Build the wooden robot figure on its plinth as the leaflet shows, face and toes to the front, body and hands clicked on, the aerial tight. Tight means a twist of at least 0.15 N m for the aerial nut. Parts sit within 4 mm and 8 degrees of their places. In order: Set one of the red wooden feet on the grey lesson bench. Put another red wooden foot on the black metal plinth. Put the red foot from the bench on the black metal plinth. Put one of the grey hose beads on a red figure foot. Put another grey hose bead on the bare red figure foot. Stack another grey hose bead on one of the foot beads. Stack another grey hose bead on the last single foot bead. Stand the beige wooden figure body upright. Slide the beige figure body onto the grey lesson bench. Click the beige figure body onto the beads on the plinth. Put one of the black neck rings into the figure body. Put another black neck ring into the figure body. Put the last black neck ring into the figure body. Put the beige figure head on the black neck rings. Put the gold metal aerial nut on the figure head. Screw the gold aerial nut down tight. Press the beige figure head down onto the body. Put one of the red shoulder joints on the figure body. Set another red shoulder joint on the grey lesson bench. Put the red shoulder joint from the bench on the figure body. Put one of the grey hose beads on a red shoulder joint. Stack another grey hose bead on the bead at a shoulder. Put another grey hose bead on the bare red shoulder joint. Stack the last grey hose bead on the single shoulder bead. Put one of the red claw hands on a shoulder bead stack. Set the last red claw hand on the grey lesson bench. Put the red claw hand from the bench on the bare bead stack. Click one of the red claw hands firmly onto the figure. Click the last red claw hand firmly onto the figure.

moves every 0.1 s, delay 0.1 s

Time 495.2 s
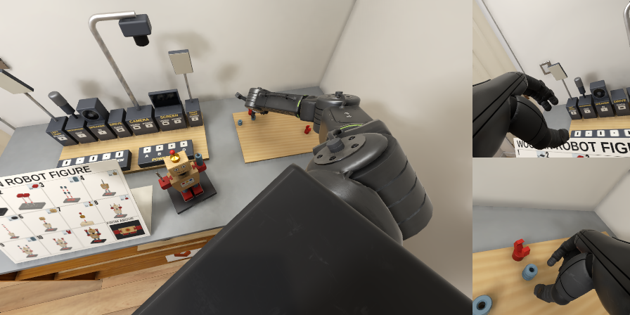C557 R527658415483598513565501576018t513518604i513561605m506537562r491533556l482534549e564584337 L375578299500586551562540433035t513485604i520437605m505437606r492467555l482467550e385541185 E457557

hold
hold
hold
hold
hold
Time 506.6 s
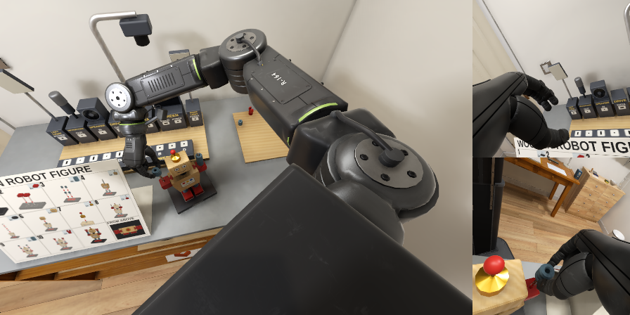C557 R445618319524597495474502404008t513525605i513555605m506537557r492535550l482534546e508555346 L375578299500586551562540433035t513485604i520437605m505437606r492467555l482467550e386541185 E457557

R501529500
R501530500
R501525500
R502515499t500505499i500496499
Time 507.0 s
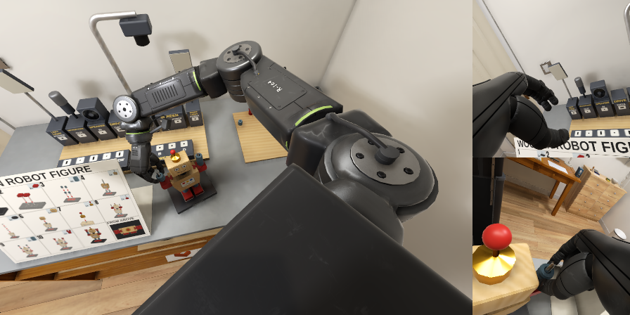C557 R445627319524597495474501404008t513525605i513555605m506537557r492535550l482534546e507559344 L375578299500586551562540433035t513485604i520437605m505437606r492467555l482467550e386541185 E457557

hold
hold
R501500500t500505498i501496499
hold
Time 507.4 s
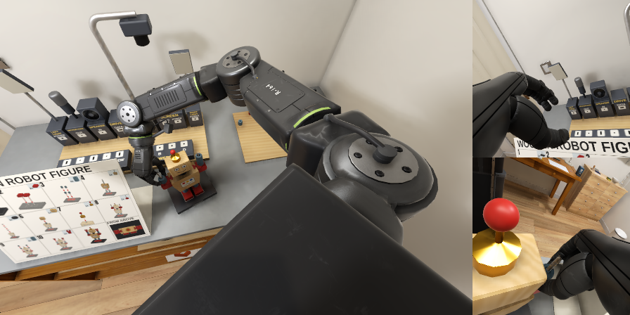C557 R445630318524597495474502403008t513525605i513554605m506537557r492535550l482534546e507562344 L375578299500586551562540433035t513485604i520437605m505437606r492467555l482467550e386541185 E457557

hold
hold
Rt500502500i500498500
Rt500500501i499500500
